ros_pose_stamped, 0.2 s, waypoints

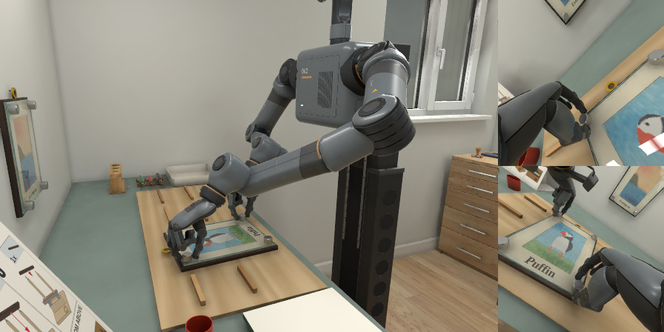R 385 3 44, -2 12 -99, 100 2 -2, 11, tips 15 27 123, 25 65 125, 6 45 64, -13 42 57. L 596 187 43, 3 13 -99, -100 -1 -4, 11, tips 16 -27 123, 25 -65 124, 6 -45 64, -14 -42 57. Base. Camera 734 886 425, -38 -90 -23, -92 39 0
right_pose: {position: {x: 0.3855, y: 0.0031, z: 0.0435}, orientation: {x: -0.698, y: -0.713, z: -0.037, w: 0.051}}
right_gripper: {position: 0.0114}
right_thumb: {thumb_x: 0.0150, thumb_y: 0.0271, thumb_z: 0.1230}
right_index: {index_x: 0.0251, index_y: 0.0650, index_z: 0.1249}
right_middle: {middle_x: 0.0056, middle_y: 0.0449, middle_z: 0.0635}
right_ring: {ring_x: -0.0134, ring_y: 0.0417, ring_z: 0.0568}
left_pose: {position: {x: 0.5957, y: 0.1874, z: 0.0431}, orientation: {x: -0.711, y: 0.700, z: 0.033, w: 0.058}}
left_gripper: {position: 0.0114}
left_thumb: {thumb_x: 0.0164, thumb_y: -0.0270, thumb_z: 0.1228}
left_index: {index_x: 0.0252, index_y: -0.0650, index_z: 0.1242}
left_middle: {middle_x: 0.0056, middle_y: -0.0449, middle_z: 0.0637}
left_ring: {ring_x: -0.0135, ring_y: -0.0424, ring_z: 0.0570}
base: {forward: 0.0000, left: 0.0000, turn_left: 0.000}

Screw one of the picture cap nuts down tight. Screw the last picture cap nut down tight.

right_pose: {position: {x: 0.3867, y: 0.0045, z: 0.0453}, orientation: {x: -0.534, y: -0.844, z: 0.007, w: -0.042}}
right_gripper: {position: 0.0159}
right_thumb: {thumb_x: 0.0149, thumb_y: 0.0237, thumb_z: 0.1231}
right_index: {index_x: 0.0251, index_y: 0.0675, index_z: 0.1249}
right_ring: {ring_x: -0.0135, ring_y: 0.0411, ring_z: 0.0567}
left_pose: {position: {x: 0.5934, y: 0.1879, z: 0.0438}, orientation: {x: -0.845, y: 0.533, z: -0.031, w: -0.025}}
left_gripper: {position: 0.0136}
left_thumb: {thumb_x: 0.0171, thumb_y: -0.0255, thumb_z: 0.1227}
left_index: {index_x: 0.0251, index_y: -0.0664, index_z: 0.1241}
left_middle: {middle_x: 0.0056, middle_y: -0.0448, middle_z: 0.0647}
left_ring: {ring_x: -0.0134, ring_y: -0.0424, ring_z: 0.0569}
